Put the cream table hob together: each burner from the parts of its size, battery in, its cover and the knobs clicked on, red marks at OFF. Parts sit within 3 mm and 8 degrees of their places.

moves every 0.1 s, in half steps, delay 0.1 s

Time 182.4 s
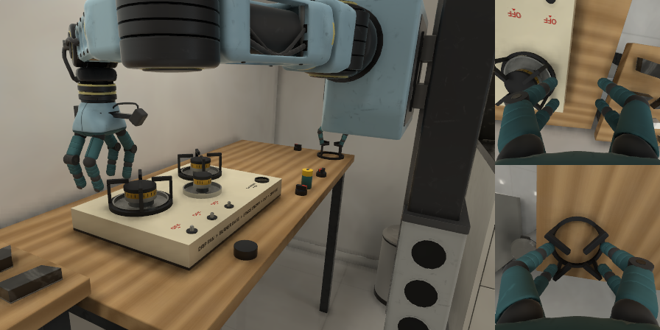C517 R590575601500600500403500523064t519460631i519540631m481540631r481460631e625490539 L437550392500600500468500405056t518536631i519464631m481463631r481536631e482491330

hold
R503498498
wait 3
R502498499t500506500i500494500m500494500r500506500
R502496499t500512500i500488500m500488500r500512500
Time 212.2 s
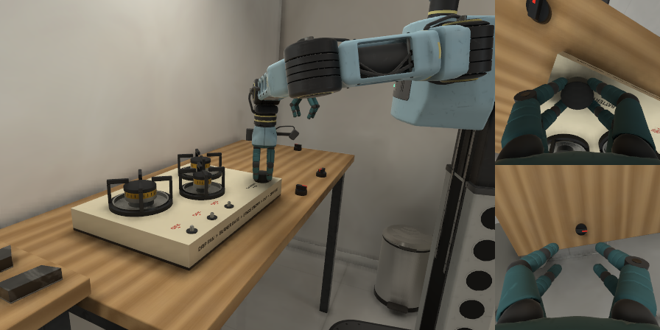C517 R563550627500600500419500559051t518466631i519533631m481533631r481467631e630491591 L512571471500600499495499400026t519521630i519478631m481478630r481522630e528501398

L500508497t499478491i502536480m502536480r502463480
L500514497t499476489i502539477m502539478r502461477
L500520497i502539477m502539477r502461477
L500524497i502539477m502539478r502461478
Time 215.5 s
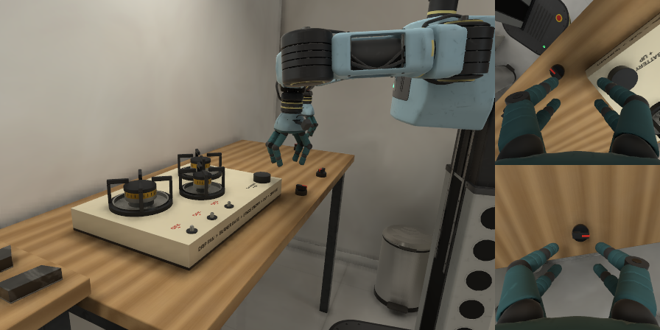C517 R563571630500600501419500559051t518466631i519533631m481533631r481467631e626494591 L532564483499600500404499472054t519535631i519465631m481465631r481535631e526497408

L547514522502582499500
L548516523502582499500e503502536
L547520522500580500500
L539528518500566500500
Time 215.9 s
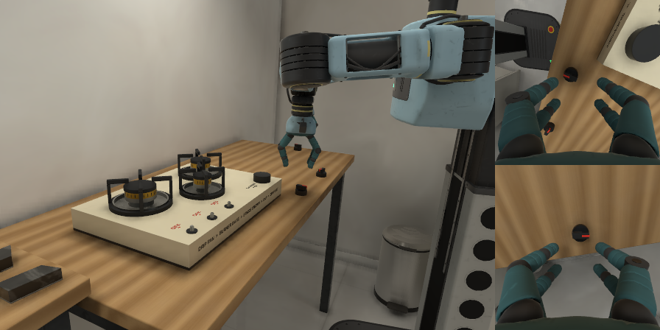C517 R563571630500600501419500559051t518466631i519533631m481533631r481467631e626494591 L540566487500600500402500522054t519535631i519465631m481465631r481535631e527497413

L530532512500550500500
L518526507502528499500
hold
L503504498500504500500
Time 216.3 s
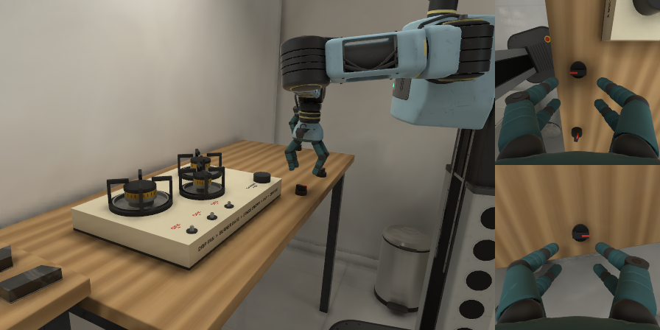C517 R563571630500600500419500559051t518466631i519533631m481533631r481467631e626494591 L545571489500600500412500548054t519535631i519465631m481465631r481535631e527500416

hold
hold
hold
hold
hold
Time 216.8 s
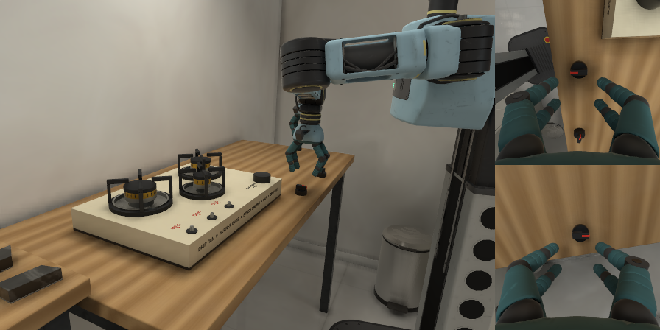C517 R563571630500600500419500559051t518466631i519533631m481533631r481467631e626494591 L545572489500600500413500549054t519535631i519465631m481465631r481535631e527500417

hold
R501498494
R499498493
hold
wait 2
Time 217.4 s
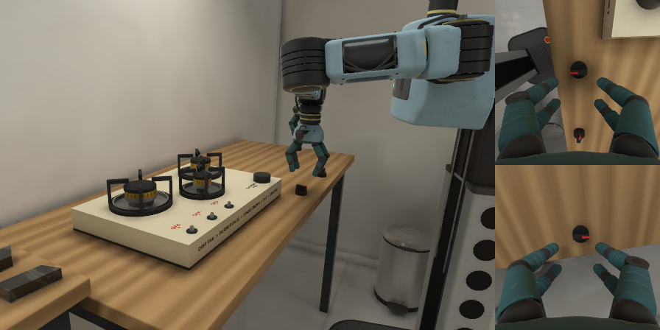C517 R563571629500600501419500559051t518466631i519533631m481533631r481467631e626494591 L545572489500600500413500549054t519535631i519465631m481465631r481535631e527500417

L499512498t500496500i500504500m500504500r500496500
L497526500503498500500t500495500i500505500m500505500r500495500
L497546500503496500500t500495500i500505500m500505500r500495500
L500558500t500495499i500508498m500508498r500493499
L500556500t500499500i500502500m500501500r500499500
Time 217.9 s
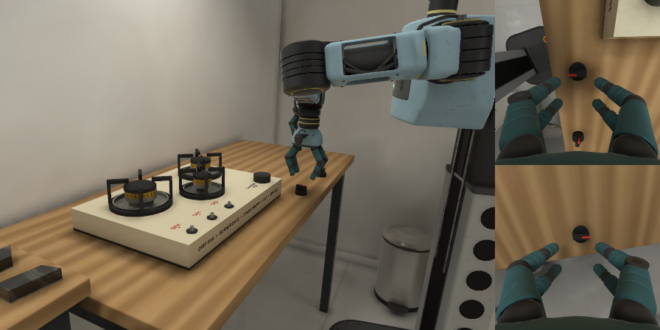C517 R563571629500600500419500559051t518466631i519533631m481533631r481467631e626494591 L544577490500600500412500548044t519530631i519470631m481470631r481530631e528503417

L502544499r500500501
L500524497m500498501r500501501
Li500499500
hold
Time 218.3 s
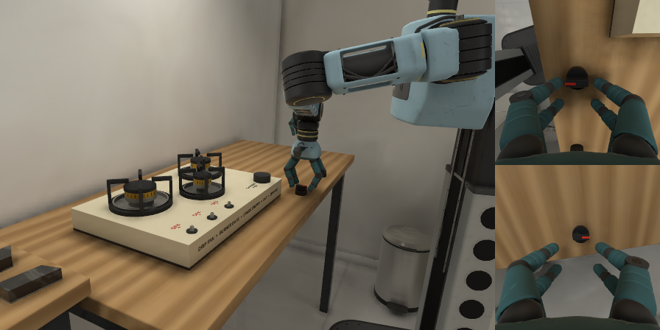C517 R563571629500600500419500559051t518466631i519533631m481533631r481467631e626494591 L544584490500600500412500547042t519530631i519471631m481471631r481529631e529506418

hold
L502500499t500494500i500506500m500506500r500493500
Lt500488500i500512500m500513500r500487500
Lt500488500i500512500m500513500r500487500
Lt500498500i500504499m500504499r500496499
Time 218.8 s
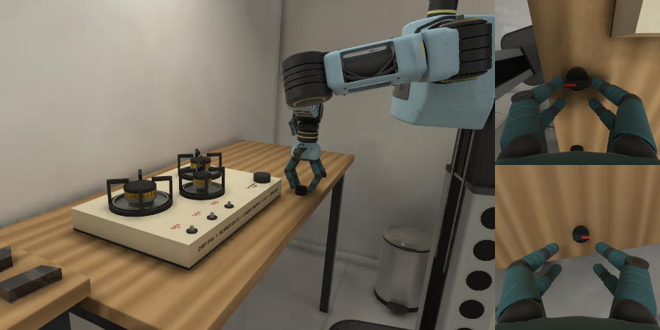C517 R563571629500600500419500559051t518466631i519533631m481533631r481467631e626494591 L544584490500600501412500547029t519522631i519477631m481478632r481521632e529506418

Lt500493497i500514495m500511495r500489495
Lt500486493i500524489m500519490r500480490
Lt500482492i500528487m500523488r500477488
Lm500515492r500485492
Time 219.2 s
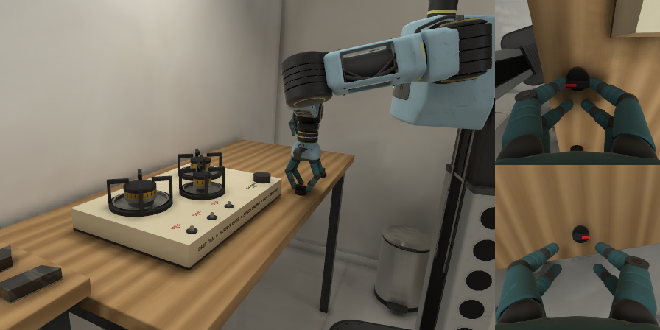C517 R563571629500600500419500559051t518466631i519533631m481533631r481467631e626494591 L544584490500600501412500547026t519521630i519479631m481493626r481506626e529506418

Lt500481493i500529487m500513494r500488494
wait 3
L500496497
L499480496500498500500
L497458490500494500500
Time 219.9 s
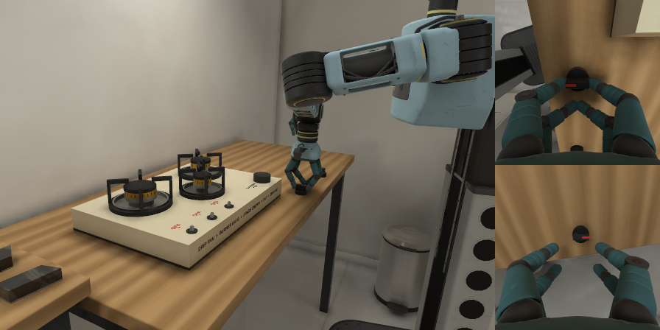C517 R563571629500600500419500559051t518466631i519533631m481533631r481467631e626494591 L544584490500600501412500547026t519521630i519479631m481495626r481506626e529506418

L486432475500482500500
L475414458500466500500
L461410439500450500500e490454432
L451416424499438498500e495454418
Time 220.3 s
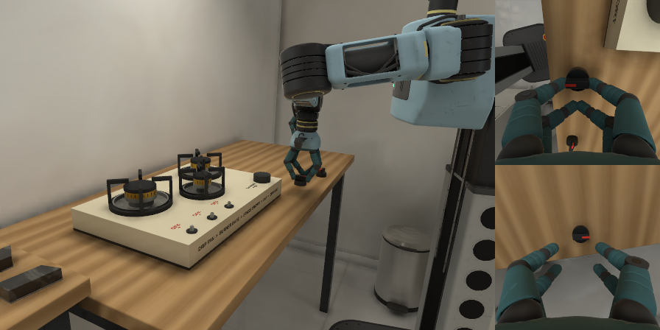C517 R563571629500600500419500559051t518466631i519533631m481533631r481467631e626494591 L541572485500600501406499535026t519521630i519479631m481495626r481506626e527499409

L443434413499428498500e502462408
L439452408499422498500
L437468405499418498500
L435482403499418498500
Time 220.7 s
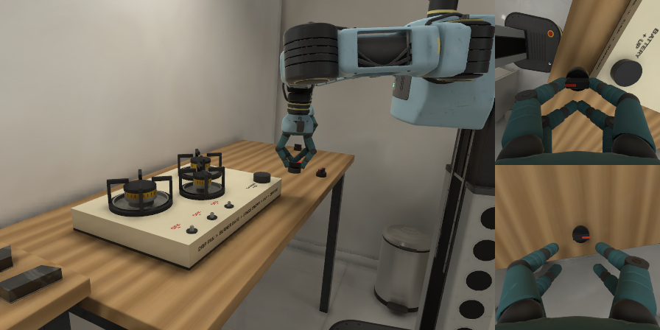C517 R563571629500600500419500559051t518466631i519533631m481533631r481467631e626494591 L531561471500600501400500493026t519521630i519479631m481495626r481506626e528494393

L435490403500418500500
L435492403500418500500
L435494403497420500500
L435494403497420500500e533492434
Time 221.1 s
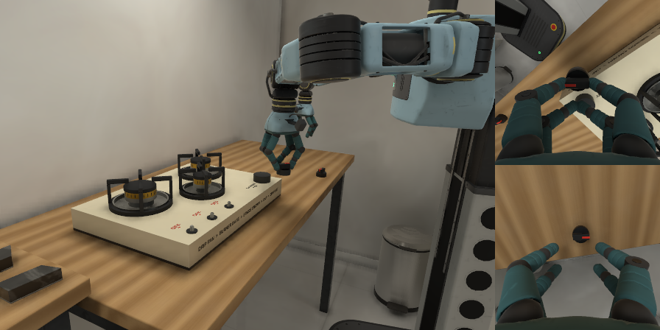C517 R563571629500600500419500559051t518466631i519533631m481533631r481467631e626494591 L519559455500600501415501447026t519521630i519479631m481495626r481506626e533494377

L437496405497420500500e533490439
L437494405500418500500e534494446
L437496405500418500500e532494453
L435494403500420500500
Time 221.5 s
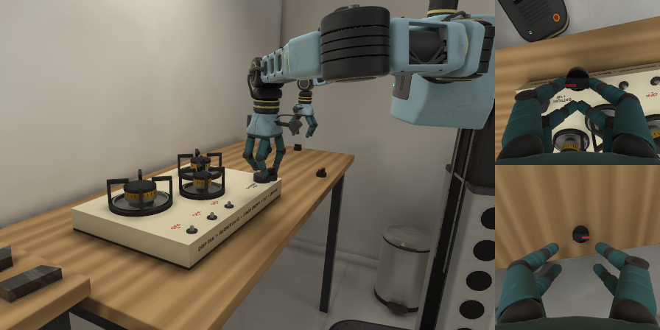C517 R563571629500600500419500559051t518466631i519533631m481533631r481467631e626494591 L508558438500600501451501413026t519521630i519479631m481495626r481506626e539492367

L438494404498420501500
L437494405498420501500
L437494405498420501500
L437494405500420500500
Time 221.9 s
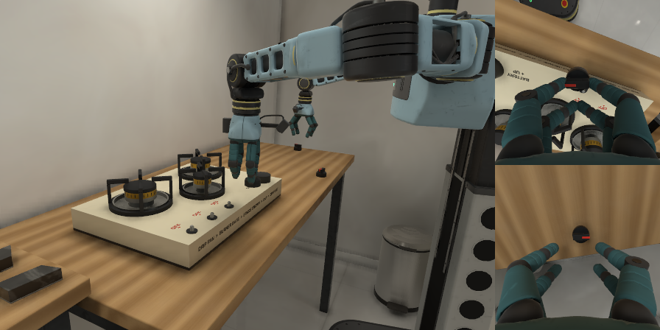C517 R563571629500600500419500559051t518466631i519533631m481533631r481467631e626494591 L496558422500600501497501400026t519521630i519479631m481495626r481506626e544492361

L435494403500420500500t500481494i500530486r500487493
L437494405500420500500
L438496404498418501500
L437496405498418501500
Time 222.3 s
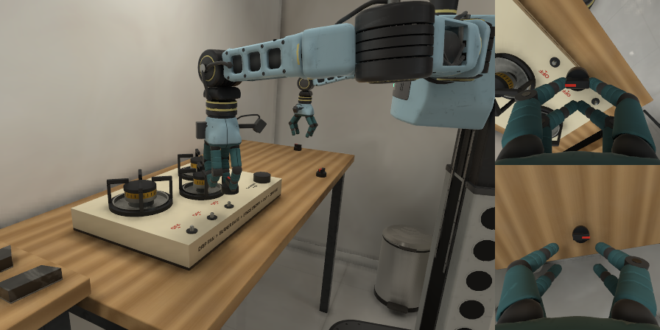C517 R563571629500600501419500559051t518466631i519533631m481533631r481467631e626494591 L485557405501600501545501410026t519521630i519479631m481494626r481505626e546493359

L438496407498420501500e489492509
L439498411498424501500e485496517
L452506428498438501500e485502517
L465514449498456501500e487504515
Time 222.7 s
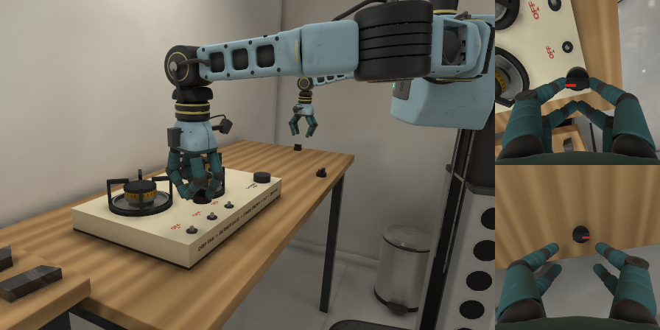C517 R563571629500600501419500559051t518466631i519533631m481533631r481467631e626494591 L474556390501600501581500441026t519521630i519479631m481494626r481505626e544492361

L481514472498476501500e491504512
hold
L499502496
hold
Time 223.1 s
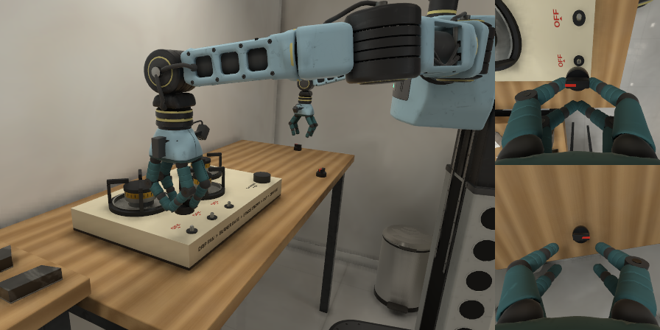C517 R563571629500600501419500559051t518466631i519533631m481533631r481467631e626494591 L470559385500600501589500454026t519521630i519479631m481494626r481505626e543493362

hold
R502498499
hold
L503500500
hold
L503500500
hold
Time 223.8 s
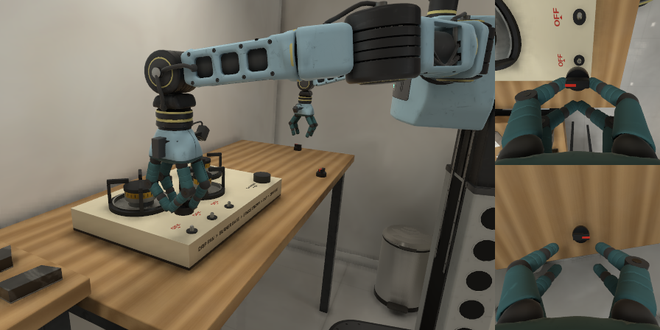C517 R563571629500600501419500559051t518466631i519533631m481533631r481467631e626494591 L471559385500600500589500454026t519521630i519479631m481494626r481505626e543493362

hold
L509510508500502500500
L514522515
L517534519500504500500
L516540518501504502500
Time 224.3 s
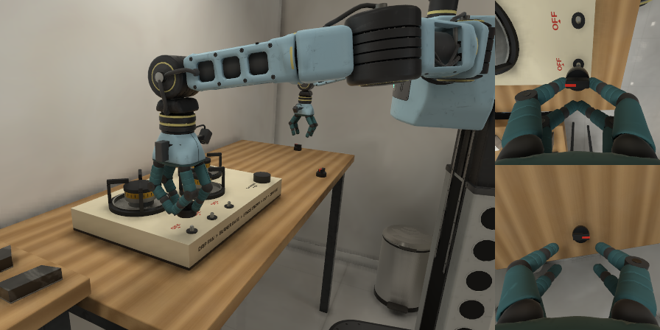C517 R563571629500600501419500559051t518466631i519533631m481533631r481467631e626494591 L472562387500600500588500453026t519521630i519479631m481494626r481505626e544494362

L511538511
L506532505
L503526500
L502522499
